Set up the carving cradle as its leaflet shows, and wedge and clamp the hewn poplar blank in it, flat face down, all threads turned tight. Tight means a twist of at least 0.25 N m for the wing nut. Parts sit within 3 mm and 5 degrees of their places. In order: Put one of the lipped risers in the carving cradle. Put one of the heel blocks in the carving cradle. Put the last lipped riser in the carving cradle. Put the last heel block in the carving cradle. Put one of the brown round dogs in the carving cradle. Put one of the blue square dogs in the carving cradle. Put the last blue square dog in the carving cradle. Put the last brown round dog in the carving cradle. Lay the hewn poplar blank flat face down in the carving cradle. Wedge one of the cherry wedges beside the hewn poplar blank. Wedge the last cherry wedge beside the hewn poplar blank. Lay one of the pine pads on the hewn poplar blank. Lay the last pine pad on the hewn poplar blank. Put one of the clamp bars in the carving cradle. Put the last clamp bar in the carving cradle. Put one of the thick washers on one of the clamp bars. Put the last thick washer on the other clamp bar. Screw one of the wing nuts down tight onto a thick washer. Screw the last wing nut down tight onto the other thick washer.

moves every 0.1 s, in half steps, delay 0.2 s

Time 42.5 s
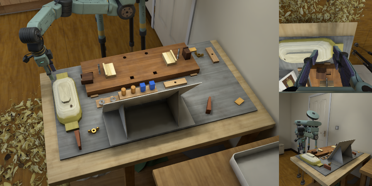C551 R390753480512599503475500597046e399712565

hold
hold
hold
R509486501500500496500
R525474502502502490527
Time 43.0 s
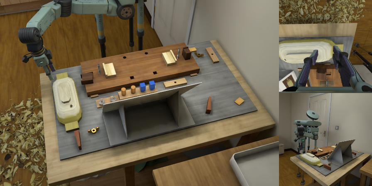C551 R389753479512599503475500597046e398712564

R552472506506504478500e507488495
R580478510508506468500e504490498
R599486513509508459500e496508502
R608494513509508455500e490526502
R608502513510508452500e486542508
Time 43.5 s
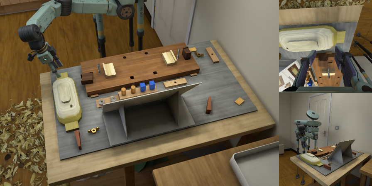C551 R402747481529596506478500598062e399710564

R603506513509508455500e483550507
R574518510506506467500e485548511
R546528507504504479500
R520526502502502488500
R507516501
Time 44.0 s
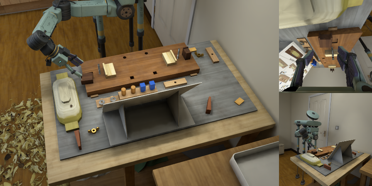C551 R426750484559580509484500599073e396720566

hold
R500502500
hold
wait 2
R502516499500498500500
R502532499500496500500
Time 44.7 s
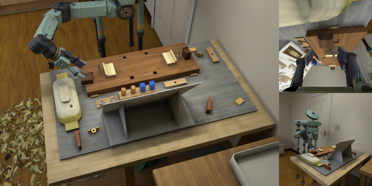C551 R427753484562578509485500599073e395723567

R502544499
R500544500500498500500
R500542500
R500536500
R500522500
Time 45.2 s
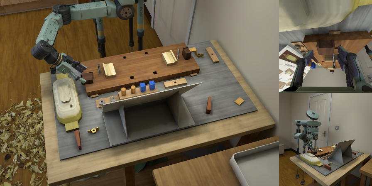C551 R428760484562578511483500599073e394727566

hold
hold
R498500501500500500470
hold
R500500500
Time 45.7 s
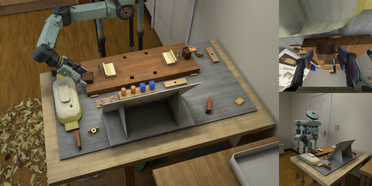C551 R428765484562578511483500598073e394730567

hold
hold
hold
hold
hold
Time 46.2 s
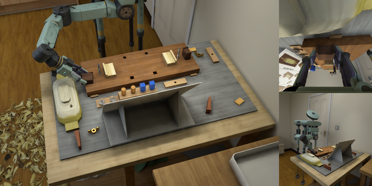C551 R427765484562578511483500598052e394730567

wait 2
R500482500
R500464500500498500500
R501456502491488499500
R501460502481476495500
R502472504470462491500
